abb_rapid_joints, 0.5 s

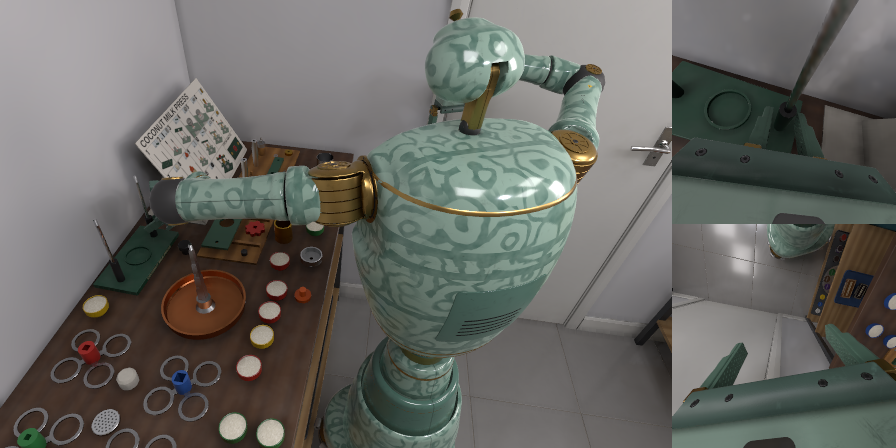R joints 107 48 -88 117 -118 118 -150, 404 -198 283, 0 0 -100, 0 100 0, 110. L joints 72 71 -100 84 51 -78 -44, 464 642 62, 26 72 -65, 94 -35 0, 31. Torso joints 380. Base. Camera -535 432 892, 71 -23 -67, -28 -96 4
T_ROB_R: MoveAbsJ [106.7,48.4,-88.4,117.0,-118.0,117.7,-150.3], vmax, fine, tool0;
T_ROB_R: g_MoveTo 110.0;
T_ROB_L: MoveAbsJ [71.9,71.0,-100.3,84.0,50.7,-78.0,-44.3], vmax, fine, tool0;
T_ROB_L: g_MoveTo 30.9;
Set_torso [380.4];
Set_base [0.0,0.0,0.0];

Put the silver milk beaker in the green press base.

T_ROB_L: MoveAbsJ [75.8,75.2,-97.3,89.7,55.0,-83.7,-47.8], vmax, fine, tool0;
Set_base [-0.1,0.1,0.0];
